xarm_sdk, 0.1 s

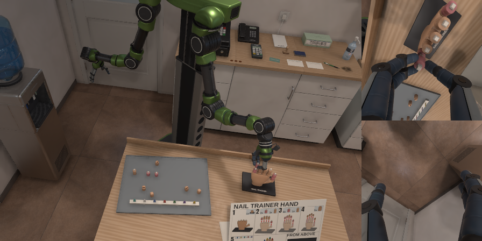R 248 -611 864, 0 0 -100, 100 0 0, 126, tips 0 -75 146, 12 74 147, -12 74 147. L 144 721 1031, -2 -3 -100, 46 89 -4, 9, tips 0 13 144, 12 -14 146, -12 -12 146. Base. Camera 1063 1015 2182, -52 -48 -71, -72 69 6
right.set_servo_cartesian([248.1, -610.6, 864.0, -179.9, 0.0, 90.0])
right.set_gripper_position(850)
right.move_thumb(0.0, -74.8, 145.6)
right.move_index(11.5, 73.6, 146.7)
right.move_middle(-11.5, 73.6, 146.7)
left.set_servo_cartesian([143.8, 721.4, 1031.1, -177.7, -0.2, 152.6])
left.set_gripper_position(58)
left.move_thumb(0.0, 12.6, 143.8)
left.move_index(11.5, -13.8, 145.7)
left.move_middle(-11.5, -12.3, 145.6)
base.move(0.0, 0.0, 0.0)

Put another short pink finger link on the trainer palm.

right.set_servo_cartesian([248.3, -610.8, 863.8, -179.9, 0.0, 90.0])
left.set_servo_cartesian([144.8, 721.4, 1029.6, -176.9, -0.2, 153.1])
left.set_gripper_position(0)
left.move_thumb(0.0, -0.6, 138.0)
left.move_index(11.5, -0.5, 140.4)
left.move_middle(-11.5, -2.2, 141.5)
base.move(0.0, -0.1, 0.0)
